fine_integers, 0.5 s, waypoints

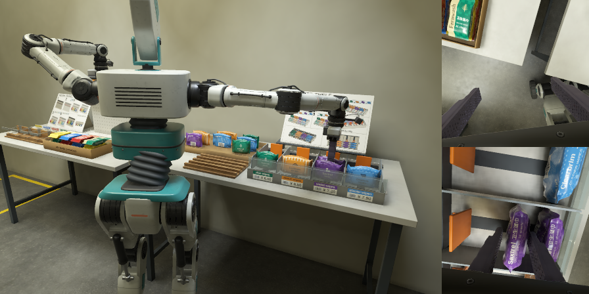R 109 -764 99, 0 0 -100, -92 39 0, 46. L 396 332 292, 0 0 -100, 0 -100 0, 128. Base. Camera -1085 -339 531, 95 4 -30, 5 -100 2
10891,-76408,9908,17304,-26211,33,4586,39601,33192,29169,31415,18,11,12800,0,0,0

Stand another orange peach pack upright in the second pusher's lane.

12072,-75483,14325,17297,-26199,21,4586,39606,33185,29173,31416,19,12,12800,-1,1,-1
